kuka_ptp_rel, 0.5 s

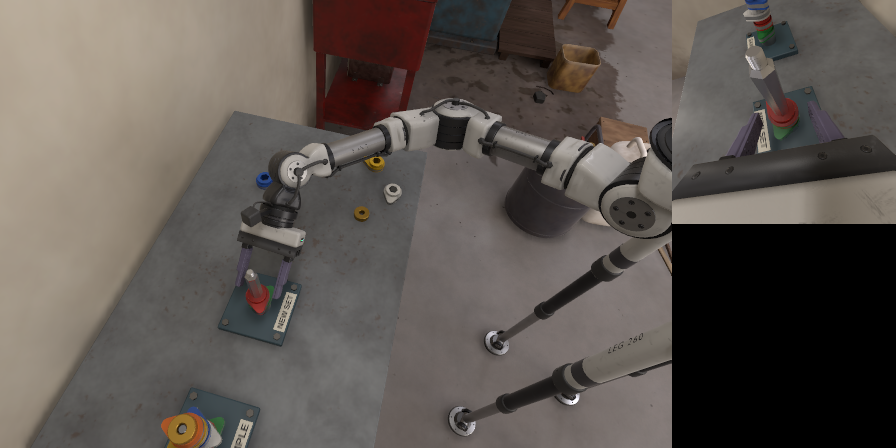R joints 15 76 -83 82 -67 57 -51, 715 427 77, -23 76 -61, 96 29 0, 64. Torso joints 597. Base. Camera 448 601 753, 29 -46 -84, -82 -58 4

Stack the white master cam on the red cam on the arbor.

PTP_REL {A1 8.86, A2 9.24, A3 -7.93, A4 15.77, A5 -15.29, A6 -13.21, A7 33.10}
GRIP(68.3)
